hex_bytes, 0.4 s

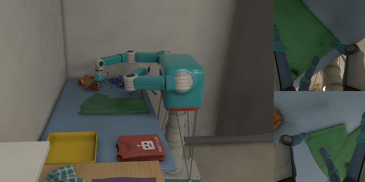R -267 730 1774, 0 100 0, 6 0 -100, 36, tips 0 -41 123, 97 0 107, 0 8 123, -98 0 106. L 76 742 1701, 0 100 -1, -8 1 100, 36, tips 0 41 123, 99 0 106, 0 -8 123, -98 0 106. Base. Camera 786, 2 38 92, 100 -4 0

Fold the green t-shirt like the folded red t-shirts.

79F81588A8087F27B9B698008008008008008008008008008008008007E388E849800800800B63800800800800800800800800800800800800800800800
